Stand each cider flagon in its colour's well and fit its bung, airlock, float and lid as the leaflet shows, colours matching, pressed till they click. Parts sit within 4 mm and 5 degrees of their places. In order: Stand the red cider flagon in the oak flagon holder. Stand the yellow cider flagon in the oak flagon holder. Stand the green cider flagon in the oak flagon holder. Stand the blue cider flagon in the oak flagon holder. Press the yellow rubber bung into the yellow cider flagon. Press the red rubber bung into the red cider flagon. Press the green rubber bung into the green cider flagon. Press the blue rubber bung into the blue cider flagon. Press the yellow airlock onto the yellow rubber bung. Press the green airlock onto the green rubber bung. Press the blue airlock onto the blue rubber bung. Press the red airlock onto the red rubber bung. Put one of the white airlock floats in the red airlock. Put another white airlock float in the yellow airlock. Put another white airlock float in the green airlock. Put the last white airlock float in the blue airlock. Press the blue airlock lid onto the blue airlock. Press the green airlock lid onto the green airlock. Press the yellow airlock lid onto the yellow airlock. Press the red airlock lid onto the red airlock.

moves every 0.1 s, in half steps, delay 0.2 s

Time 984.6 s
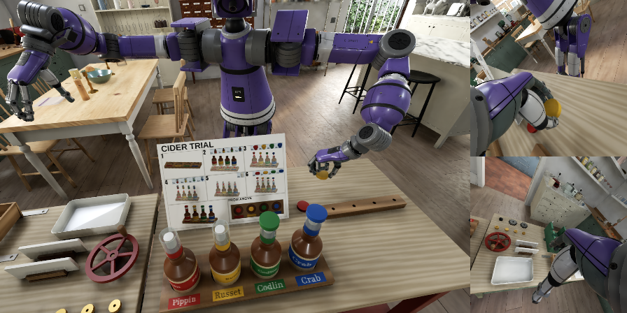C539 R375559381500600500465500406096t515488623i521606624m504606625r487607622e380540473 L578634389500600500590500455038t515480624i524428625m506427625r490458556e625543427

L416436420500490500500
L413438422500490500500
L408438424500488500500e463512431
L407442425500488500500e456502427
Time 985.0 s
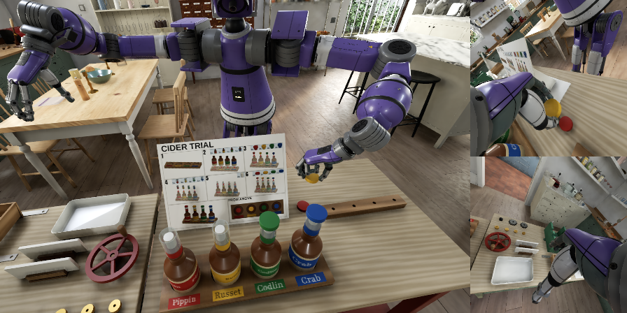C539 R375559381500600500465500406096t515488623i521606624m504606625r487607622e380540473 L560621372500600500592500462038t515480624i524428625m506427625r490458556e620548415

L407442425499488501500e449500425
L403444423499486501500e443504427
L404448425499484501500
L404452425500484500500
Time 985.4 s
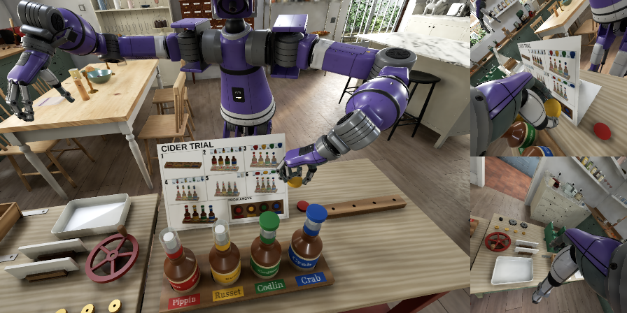C539 R375559381500600500465500406096t515488623i521606624m504606625r487607622e380541473 L540609355500600501596500470038t515480624i524428625m506427625r490458556e609549399

L401454422499484499500
L399458419497482500500
L400464417499480501500e404486440
L404472416499480501500e398484449
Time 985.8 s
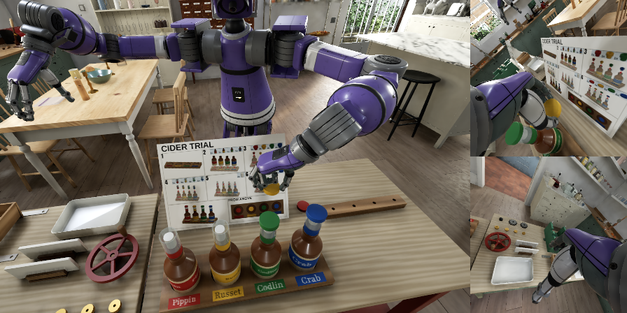C539 R375559381500600500465500406096t515488623i521606624m504606625r487607622e380541473 L519599339500600501598500482038t515480624i524428625m506427625r490458556e592548385

L407476414497480500500e389486454
L423488422497482500500e397492465
L436496431497484500500
L456500448497486500500
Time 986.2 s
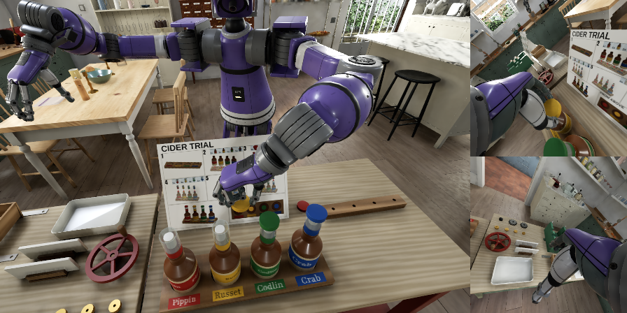C539 R375559381500600500465500406096t515488623i521606624m504606625r487607622e380541473 L500594322500600501600500496038t515480624i524428625m506427625r490458556e569545375

L472504463499490501500
L487510479
L496516493
L501512499
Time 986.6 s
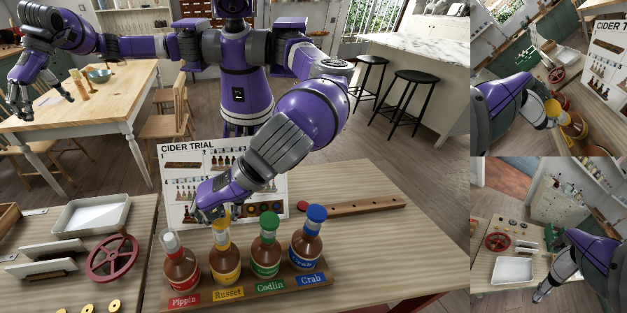C539 R375559381500600500465500406096t515488623i521606624m504606625r487607622e380541473 L493594314500600501600500503038t515480624i524428625m506427625r490458556e557546373

L501506499
hold
L500502500499500499500t503479495i498510498r500499500
hold
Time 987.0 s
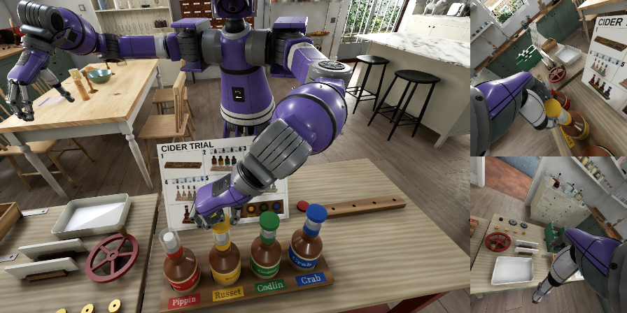C539 R375559381500600500465500406096t515488623i521606624m504606625r487607622e380541473 L493596314500600500600500503038t515480624i524428625m506427625r490458556e556547373

hold
L505504503491500514500
L511508506483500523500
L512512505486500518500
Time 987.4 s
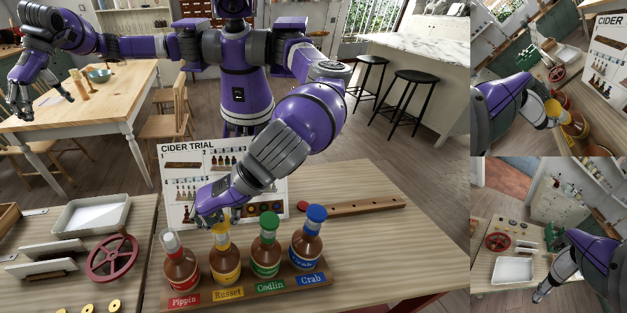C539 R375559381500600500465500406096t515488623i521606624m504606625r487607622e380541473 L493596314497600498600503503038t517480624i524427625m506427625r490457556e559547373

L504508502
L493506498501500501500
L489504494504500496500
L489504494509500486500
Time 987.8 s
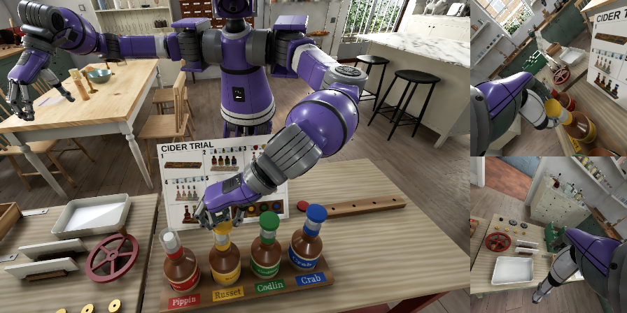C539 R375559381500600500465500406096t515488623i521606624m504606625r487607622e380541473 L494598314489599492599511503038t517480624i524427625m506427625r490457556e566551374

L493506495514500480500t500479495
L496506498511500485500
L500508500
hold
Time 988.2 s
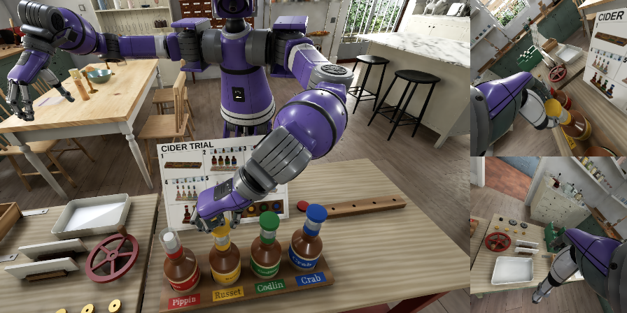C539 R375559381500600500465500406096t515488623i521606624m504606625r487607622e380541473 L493599313499600499600501503038t516480624i524427625m506427625r490457556e556549373

hold
hold
hold
L500508500t501468490i498516496m499515494
L500514500t503459484i498521494m499520492
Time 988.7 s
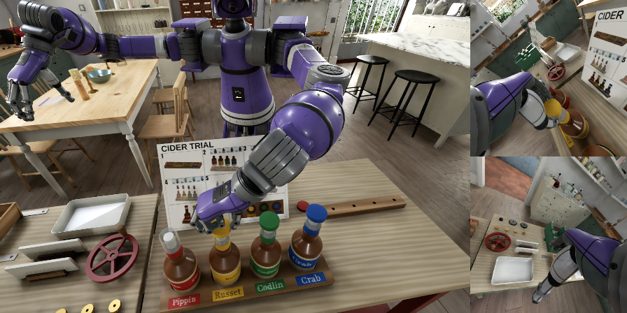C539 R375559381500600500465500406096t515488623i521606624m504606625r487607622e380541473 L493600313500600500600500503038t516480624i524427625m506427625r490457556e556549373

L500518500t503458484
L500520500i498521494m500520493
hold
hold
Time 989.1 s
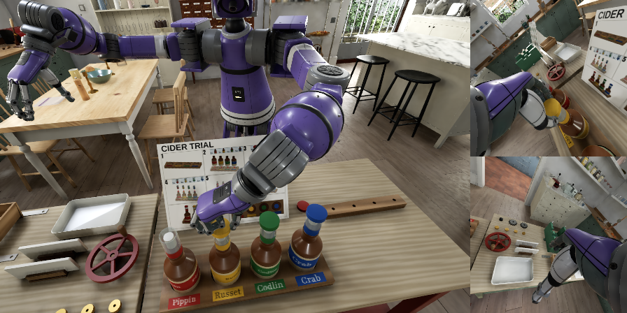C539 R375559382500600500465500406096t515488623i521606624m504606625r487607622e380540473 L493601313499600499600501503036t516479624i524428625m506428625r490457556e556550373

L500510500
L500502500
L501498499
L500494500
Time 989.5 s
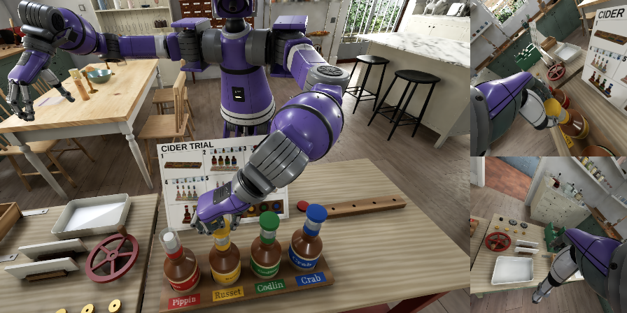C539 R375559382500600500465500406096t515488623i521606624m504606625r487607622e380541473 L493601314500600499600500503036t516480624i525428625m506428625r490457556e556550373

hold
hold
hold
hold
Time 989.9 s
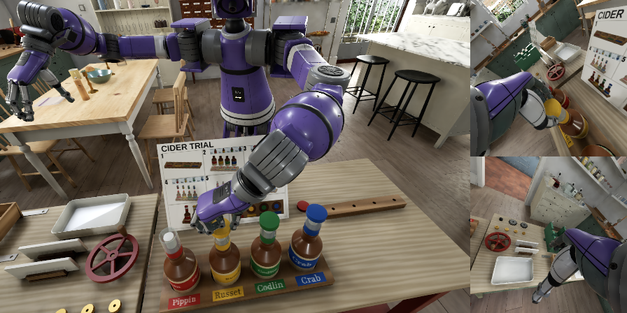C539 R375559381500600500465500406096t515488623i521606624m504606625r487607622e380541473 L493600313500600500600500503037t516480624i525428625m506428625r490457556e557549373

L500498500t501477494i498511498m500511497
L500502500t500499500i500501500m500501500
Lt500501500i500499500m500499500
Lt500501500i500499500m500499500
Lt500501500i500498500m500498500
L500500500t500502500i500498500m500498500
L500490500t500508500i500492500m500491500r500502504e499486499
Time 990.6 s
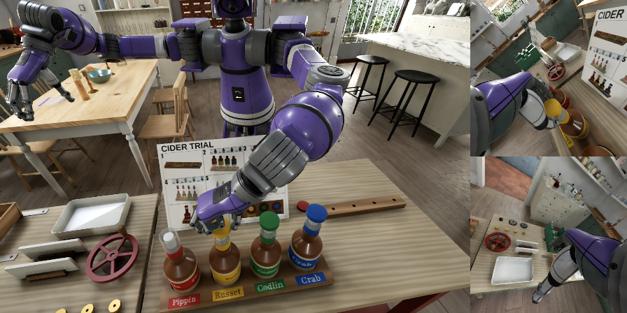C539 R375559381500600500465500406096t515488623i521606624m504606625r487607622e380541473 L493600313500600499600500503042t516483625i525426625m506425626r490457556e556549373

L500476500i499491500m500491500r500501505
L501472501t499505500i499494500m500495500r500501505
L505476506r500501505
L517480517500504500500t499500500r500501504
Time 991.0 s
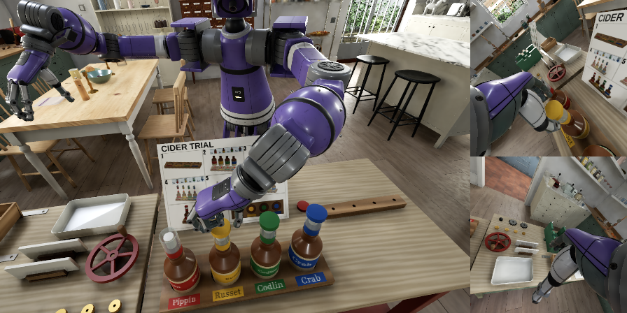C539 R375559381500600500465500406096t515488623i521606624m504606625r487607622e380540473 L493597314500600499600500503058t516490625i524417626m506417626r490458561e557546373

L535482533500506500500r500501503
L555488556500502500500
L571498571501494499500r500500501
L583522579503480500500r500500501e632500549
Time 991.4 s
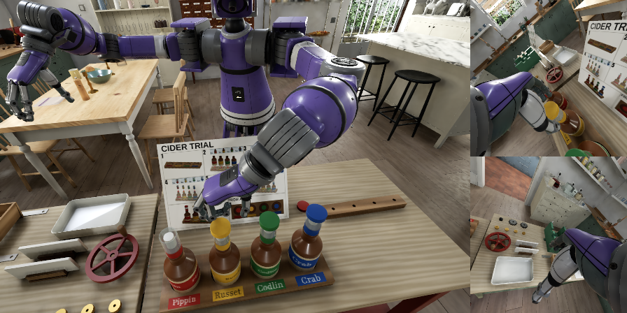C539 R375559381500600500465500406096t515488623i521606624m504606625r487607622e380540473 L500593320500600499600500501058t515490625i524417626m506417626r490460565e570545375

L586548582501468501500e632504565
L583570576501458501500e618510572
L581580570501452501500
L580588566503450500500
